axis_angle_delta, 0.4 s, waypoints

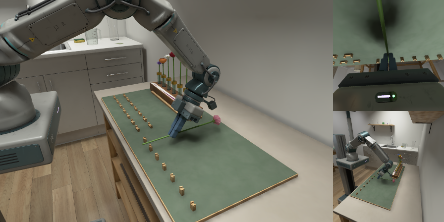R 532 -74 873, -54 -7 -84, 13 -99 0, 3. Base. Camera 312 -679 1273, 28 85 -44, 95 -32 -2

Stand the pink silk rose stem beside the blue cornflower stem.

position: 2.8 3.3 7.9; rotation: 0.25 -0.96 0.13 23.2; gripper: 0.0
base: 0.0 0.0 0.0
